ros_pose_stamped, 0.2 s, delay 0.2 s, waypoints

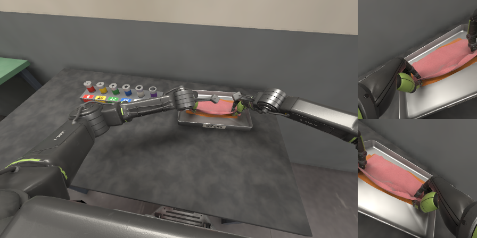R 569 -169 34, 1 17 -99, 100 7 2, 0, tips 15 36 124, 16 55 124, 7 44 67, -10 41 59, -21 41 54. L 558 14 35, 12 -16 -98, -99 -8 -11, 0, tips 15 -38 124, 16 -54 125, 6 -44 67, -10 -42 60, -21 -41 54. Base. Head 10 52. Camera 98 11 541, 60 10 -79, 17 -99 0
right_pose: {position: {x: 0.5693, y: -0.1685, z: 0.0336}, orientation: {x: -0.677, y: -0.730, z: -0.066, w: 0.055}}
right_gripper: {position: 0.0000}
right_thumb: {thumb_x: 0.0152, thumb_y: 0.0362, thumb_z: 0.1235}
right_index: {index_x: 0.0163, index_y: 0.0553, index_z: 0.1244}
right_middle: {middle_x: 0.0065, middle_y: 0.0438, middle_z: 0.0665}
right_ring: {ring_x: -0.0102, ring_y: 0.0413, ring_z: 0.0591}
right_little: {little_x: -0.0213, little_y: 0.0407, little_z: 0.0536}
left_pose: {position: {x: 0.5584, y: 0.0136, z: 0.0353}, orientation: {x: 0.727, y: -0.680, z: 0.098, w: 0.019}}
left_gripper: {position: 0.0000}
left_thumb: {thumb_x: 0.0150, thumb_y: -0.0378, thumb_z: 0.1240}
left_index: {index_x: 0.0163, index_y: -0.0543, index_z: 0.1252}
left_middle: {middle_x: 0.0064, middle_y: -0.0440, middle_z: 0.0669}
left_ring: {ring_x: -0.0099, ring_y: -0.0420, ring_z: 0.0595}
left_little: {little_x: -0.0211, little_y: -0.0407, little_z: 0.0540}
base: {forward: 0.0000, left: 0.0000, turn_left: 0.000}
head: {pan: 0.167, tilt: 0.908}

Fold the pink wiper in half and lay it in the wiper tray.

right_pose: {position: {x: 0.5496, y: -0.1719, z: 0.0536}, orientation: {x: -0.681, y: -0.728, z: -0.067, w: 0.055}}
right_gripper: {position: 0.0162}
right_thumb: {thumb_x: 0.0152, thumb_y: 0.0242, thumb_z: 0.1245}
right_index: {index_x: 0.0155, index_y: 0.0686, index_z: 0.1257}
right_middle: {middle_x: 0.0065, middle_y: 0.0434, middle_z: 0.0729}
right_ring: {ring_x: -0.0104, ring_y: 0.0404, ring_z: 0.0648}
right_little: {little_x: -0.0214, little_y: 0.0391, little_z: 0.0592}
left_pose: {position: {x: 0.5387, y: 0.0102, z: 0.0553}, orientation: {x: 0.722, y: -0.685, z: 0.098, w: 0.020}}
left_gripper: {position: 0.0173}
left_thumb: {thumb_x: 0.0150, thumb_y: -0.0238, thumb_z: 0.1240}
left_index: {index_x: 0.0143, index_y: -0.0701, index_z: 0.1258}
left_middle: {middle_x: 0.0064, middle_y: -0.0436, middle_z: 0.0738}
left_ring: {ring_x: -0.0098, ring_y: -0.0398, ring_z: 0.0652}
left_little: {little_x: -0.0213, little_y: -0.0390, little_z: 0.0587}
base: {forward: -0.0001, left: 0.0002, turn_left: 0.000}
head: {pan: 0.164, tilt: 0.908}
